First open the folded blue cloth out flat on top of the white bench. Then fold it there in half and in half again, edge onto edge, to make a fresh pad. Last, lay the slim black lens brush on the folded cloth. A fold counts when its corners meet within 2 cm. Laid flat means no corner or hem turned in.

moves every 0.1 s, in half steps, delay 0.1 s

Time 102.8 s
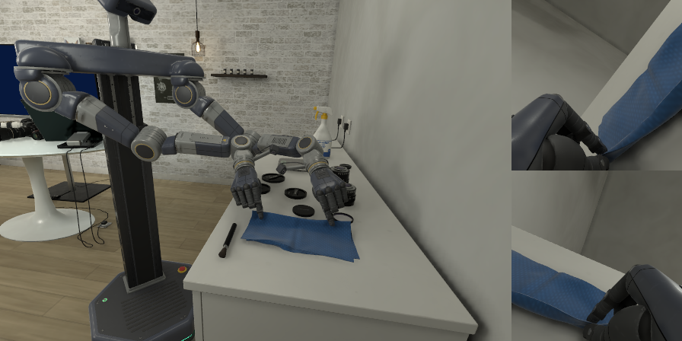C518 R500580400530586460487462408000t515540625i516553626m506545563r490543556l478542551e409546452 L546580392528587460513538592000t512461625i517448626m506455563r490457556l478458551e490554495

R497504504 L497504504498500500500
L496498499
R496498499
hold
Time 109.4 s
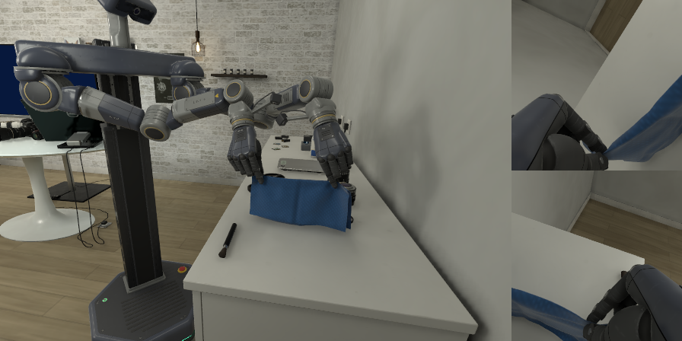C518 R500556405538593504477513404000t515540625i516554626m506545563r490543556l478542551e416529455 L545553394539592505520486597000t512460626i516447626m506455563r490457556l478458551e503522483

R499502514 L501502514502500500500
hold
hold
hold
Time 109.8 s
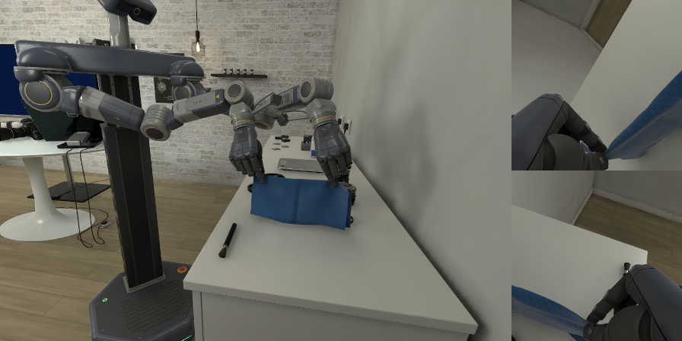C518 R501556407538592506477516404000t515540625i516554626m506545563r490543556l478542551e416529456 L546554396539592506520485597000t512460626i516447626m506455563r490457556l478458551e503523485

hold
hold
hold
hold
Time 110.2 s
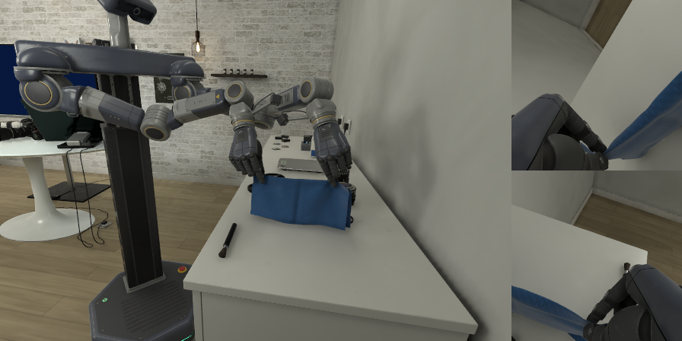C518 R501556407538592506477516404000t515540625i516554626m506545563r490543556l478542551e416529456 L545554396539592506520485597000t512460626i516447626m506455563r490457556l478458551e503523485

hold
hold
hold
hold
R489510463502500500500 L489510463502500498500
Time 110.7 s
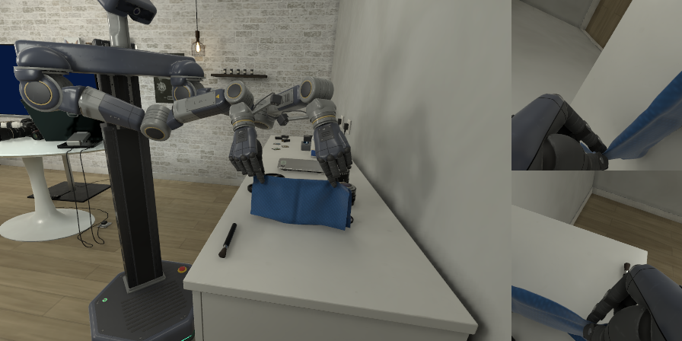C518 R501556407538592506477516404000t515540625i516554626m506545563r490543556l478542551e416529456 L546554396539592506520485597000t512460626i516447626m506455563r490457556l478458551e503523485

R479524427504500499500 L479524425504500499500
R474536410506500499500 L473534405503500496500i503515495
R476540412506502501500 L473540407501500494500
R481550429504502503500 L476554420500502492500t505482494i503517494
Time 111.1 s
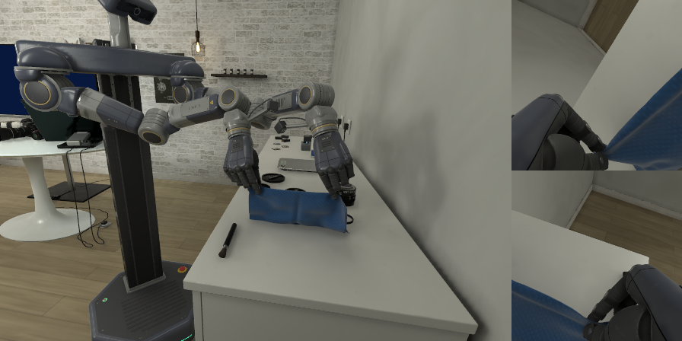C518 R497561394538592508477518405000t515540625i516554626m506545563r490543556l478542551e416532450 L542559383540591508520483596000t512460626i516447626m506455563r490457556l478458551e499521472

R484558446504500503500 L480566435496502489500t504480492i502519492e464514440
R485562459506502501500 L483574452496502487500t504477491i502521491e469520460
R489558470508504500500 L486572467496502487500t504476491i503523490
R493544482507504497500e499502482 L489556482498502491500t505474489i504525488
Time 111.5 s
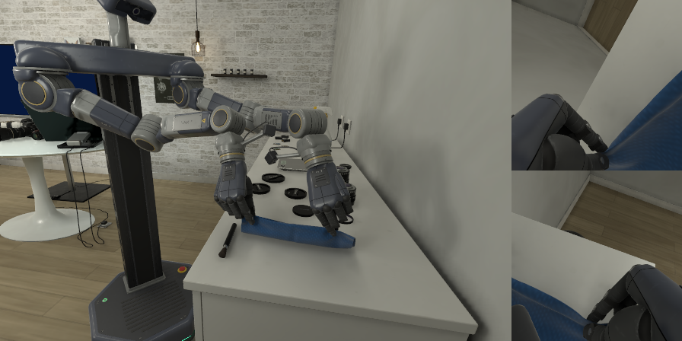C518 R494574381537592512475522406000t515540625i516554626m506545563r490543556l478542551e415536442 L539573367546588507520482596000t513460625i518447626m506455563r490457556l478458551e492523459

R494528491505502497500 L493534493497502495500t504477491i503522490
R494512499 L496514499t504483494i502516494
R496502501 L498502502498500498500t504486496i502514495
L496498501
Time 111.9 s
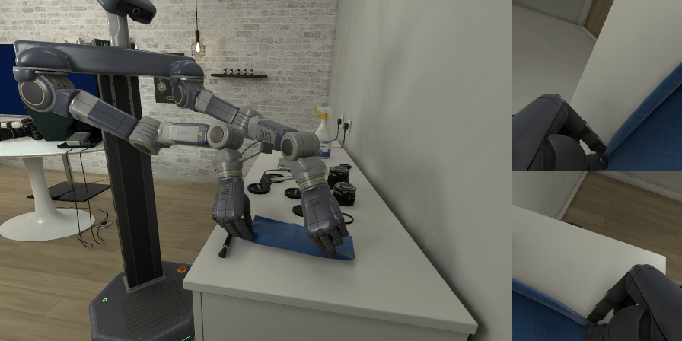C518 R494582378538591515474526407000t515540625i516554626m506545563r490543556l478542551e415537440 L538582364550586505520483596000t512460625i516447626m506455563r490457556l478458551e489527457

hold
hold
hold
hold
L495498503
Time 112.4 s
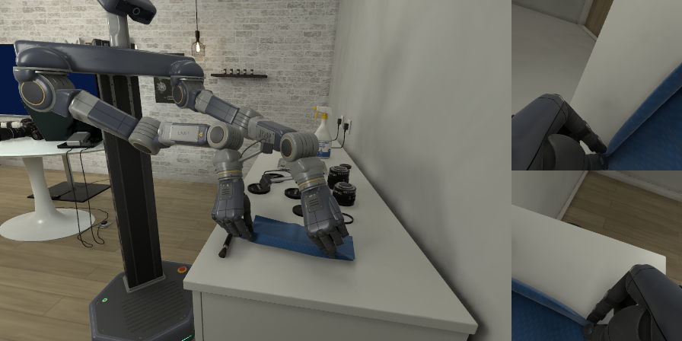C518 R494582378538591515474526407000t515540625i516554626m506545563r490543556l478542551e415537440 L538582364551586505520483597000t512460626i516447626m506455563r490457556l478458551e489527457

hold
hold
hold
R499496504487500506500t501511496i502489496m500500501r500500501
R500494508474500509500t501501499i501498499m500501503r500499504l501498502
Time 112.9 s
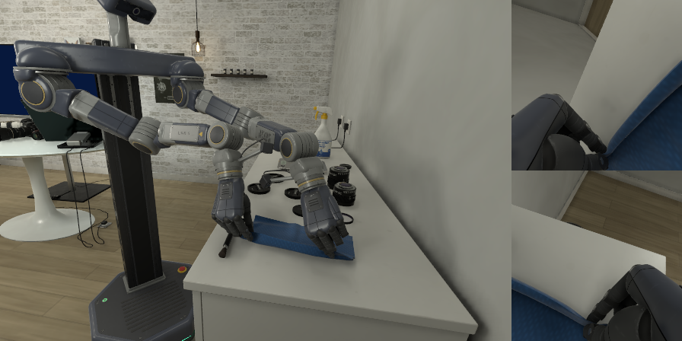C518 R494582378538591515474526407000t515540625i516554626m506545563r490543556l478542551e415537440 L538582364551586505520483597000t512460626i516447626m506455563r490457556l478458551e489528458

R500496510472498511500t500491499i499510500m500497507r500498509l500499504
R502496511472498511500t500488499i498515500m500498509r500499506l500498505
R502498511472500511500t500487499i498513499m500498505l500499504
R502498511476500510500t500493500i499506499m500499503r500500502l500500502
